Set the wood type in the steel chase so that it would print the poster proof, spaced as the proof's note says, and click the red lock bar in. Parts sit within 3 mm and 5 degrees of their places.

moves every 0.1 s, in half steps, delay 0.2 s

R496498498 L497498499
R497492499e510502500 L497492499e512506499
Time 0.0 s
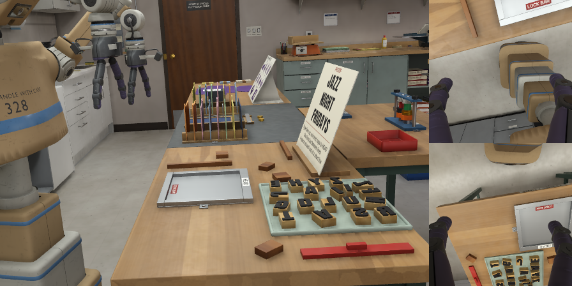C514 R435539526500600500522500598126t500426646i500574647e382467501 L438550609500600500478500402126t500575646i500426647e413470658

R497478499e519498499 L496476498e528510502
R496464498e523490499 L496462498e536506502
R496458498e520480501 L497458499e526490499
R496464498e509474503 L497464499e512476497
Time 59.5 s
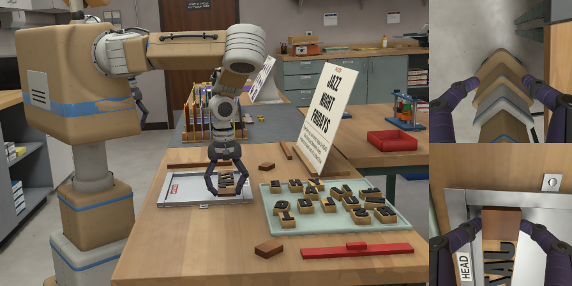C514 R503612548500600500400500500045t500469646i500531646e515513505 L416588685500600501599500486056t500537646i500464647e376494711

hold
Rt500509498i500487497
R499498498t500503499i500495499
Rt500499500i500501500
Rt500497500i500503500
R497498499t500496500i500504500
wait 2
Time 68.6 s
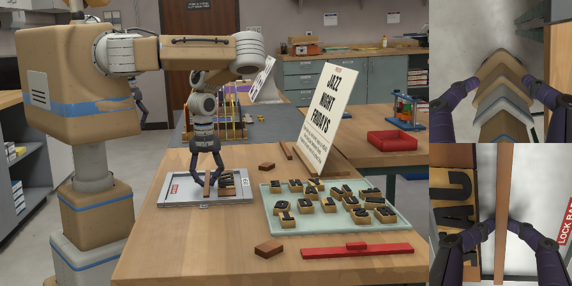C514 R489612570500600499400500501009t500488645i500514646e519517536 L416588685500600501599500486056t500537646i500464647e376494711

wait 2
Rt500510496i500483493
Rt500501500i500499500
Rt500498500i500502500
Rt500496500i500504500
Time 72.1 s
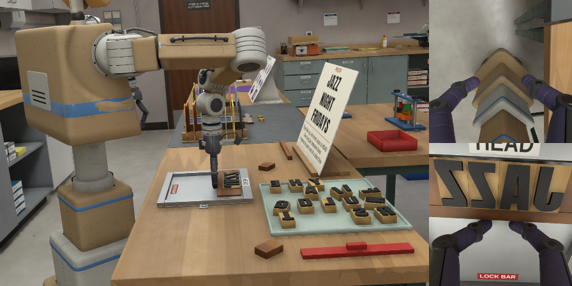C514 R495612571500600500499500400022t500481646i500519647e519515532 L416588685500600501599500486056t500537646i500464647e376494711

Ri500501500
Rt500499501
hold
R499496498t500493501i500507500
R496486498t500479499i500521499
R492474498t500476499i500524499
R492458498t500483499i500515500
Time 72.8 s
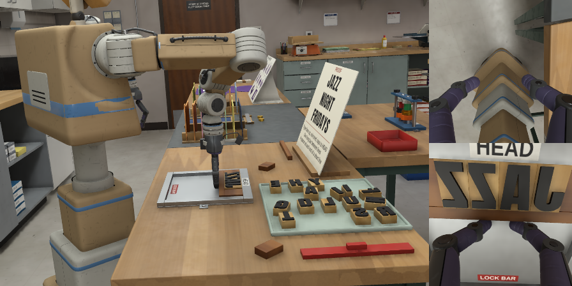C514 R496611571500600500499500400028t500477647i500522647e519514532 L416588685500600501599500486056t500537646i500464647e376494711

R498448501500502500500t500497500i500504500
R521456520500510500500t500504500i500498500
R545472542500520500500i500497500e498476518
R574480568500530500500e498480536
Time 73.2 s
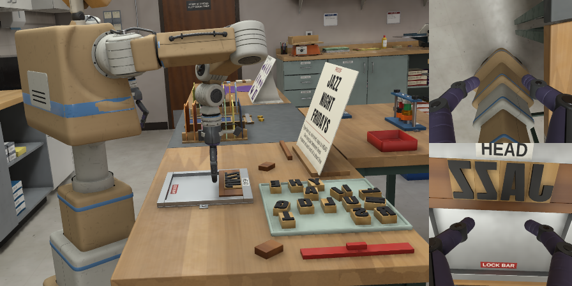C514 R496603572500600500498500400065t500458646i500540647e519508531 L416588685500600501599500486056t500537646i500464647e376494711

R592482585500538500500
R599486592500542500500
R597494589500542500500
R596504587501542497500
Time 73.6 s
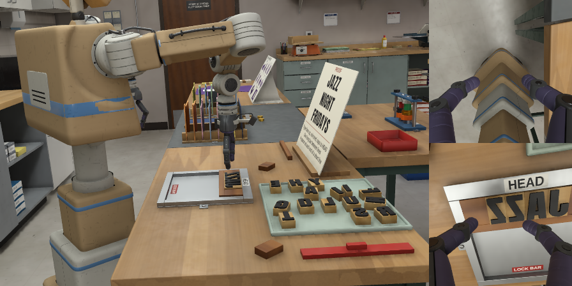C514 R512599587499600500474499403059t500462646i500538647e518505542 L416588686500600501599500486056t500537646i500464647e376494711

R591512580501538497500e463518613
R574512566501532497500
R558510553502524496500
R531508527502514496500
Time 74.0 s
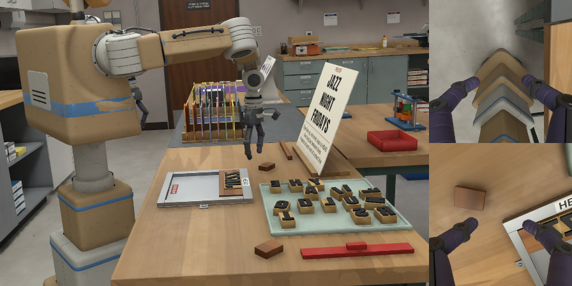C514 R532600606498600499447498415059t500462646i500538647e510509564 L416588686500600501599500486056t500537646i500464647e376494711

R511500509
hold
hold
hold
